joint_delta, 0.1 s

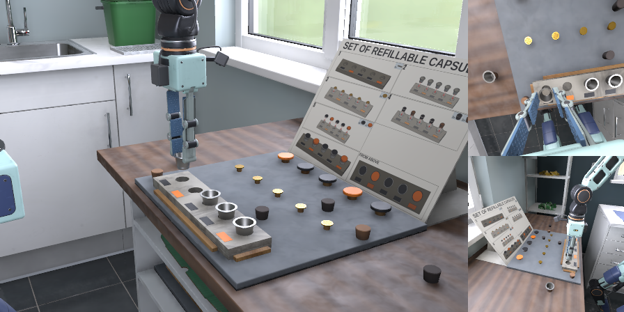R joints -3 24 5 122 -3 35 10, 430 49 96, 0 0 -100, -1 -100 0, 36. Torso joints 352. Camera -34 -797 424, 53 77 -34, 82 -57 0

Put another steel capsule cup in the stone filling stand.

R499504499501499496502492
